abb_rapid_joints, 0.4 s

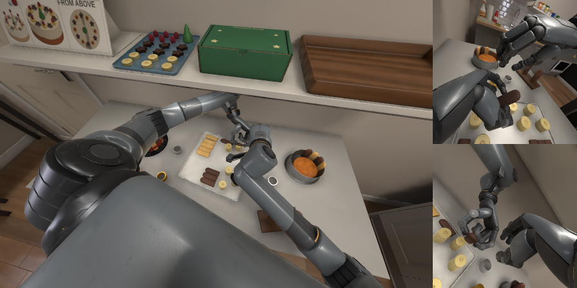R joints 22 17 -63 115 -26 -79 49, 488 64 183, 42 -8 -90, 86 36 37, 27, tips 16 25 123, 25 69 125, 6 68 125, -13 40 66. L joints 40 41 -40 75 113 -90 -20, 475 121 115, -79 -20 -59, -33 93 13, 12, tips 17 -26 108, 26 -65 109, 6 -44 70, -13 -41 62. Torso joints 737. Base. Head 30 56. Camera 112 36 660, 48 28 -83, 50 -87 0
T_ROB_R: MoveAbsJ [22.3,16.9,-63.1,114.9,-25.8,-79.3,48.7], vmax, fine, tool0;
T_ROB_R: g_MoveTo 26.7;
T_ROB_R: Set_thumb [16.5,25.2,123.5];
T_ROB_R: Set_index [25.5,68.5,125.0];
T_ROB_R: Set_middle [5.6,68.3,124.8];
T_ROB_R: Set_ring [-13.1,40.3,66.4];
T_ROB_L: MoveAbsJ [40.2,41.2,-40.5,75.5,113.3,-90.3,-20.1], vmax, fine, tool0;
T_ROB_L: g_MoveTo 12.0;
T_ROB_L: Set_thumb [17.4,-26.0,107.8];
T_ROB_L: Set_index [25.6,-65.3,109.4];
T_ROB_L: Set_middle [5.6,-43.7,70.2];
T_ROB_L: Set_ring [-13.2,-40.5,62.0];
Set_torso [736.9];
Set_base [0.0,0.0,0.0];
Set_head [30.1,55.9];

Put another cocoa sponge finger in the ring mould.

T_ROB_R: MoveAbsJ [24.4,18.0,-65.1,116.6,-22.3,-73.7,44.7], vmax, fine, tool0;
T_ROB_R: Set_thumb [16.5,24.3,123.4];
T_ROB_R: Set_index [25.8,69.2,125.0];
T_ROB_R: Set_ring [-13.2,40.2,66.5];
T_ROB_L: MoveAbsJ [35.0,42.7,-35.6,77.1,119.5,-81.7,-6.2], vmax, fine, tool0;
T_ROB_L: g_MoveTo 9.3;
T_ROB_L: Set_thumb [17.5,-27.3,107.3];
T_ROB_L: Set_index [25.7,-64.5,108.6];
T_ROB_L: Set_middle [5.6,-43.7,70.7];
T_ROB_L: Set_ring [-13.2,-40.6,62.7];
Set_base [0.2,0.0,0.0];
